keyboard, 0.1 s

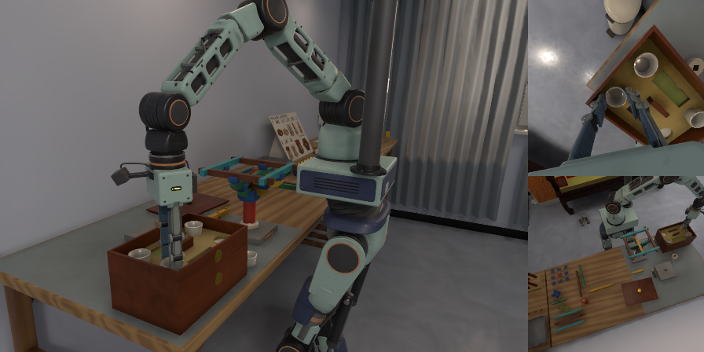R -171 338 652, 0 100 1, -51 0 86, 43. Base. Camera 1273, 1 25 97, 100 -3 0

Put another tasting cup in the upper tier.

> x10
